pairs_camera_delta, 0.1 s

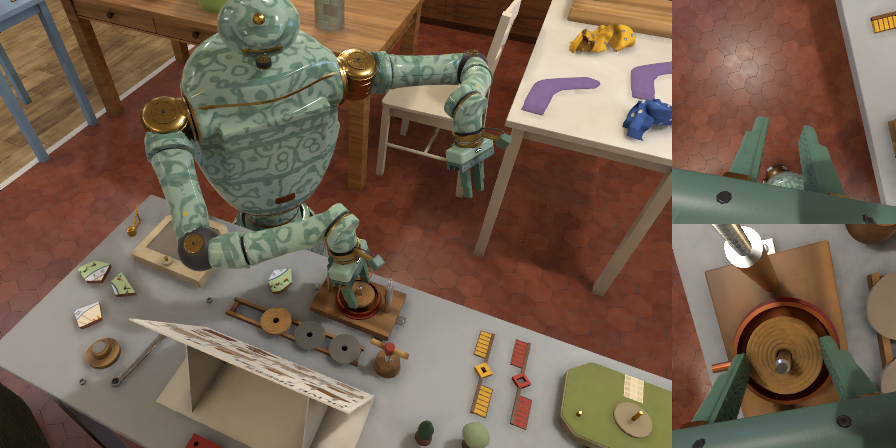R 54 157 1147, 24 74 63, -42 66 -62, 66. L 330 -85 1174, 22 84 50, -78 46 -42, 30. Base. Camera 1008, -1 -68 -73

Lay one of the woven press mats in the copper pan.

R: position x=+0 y=+9 z=+10 rotation rx=-0.1 ry=+0.1 rz=+0.0 grip=-6 | L: position x=+0 y=+0 z=+0
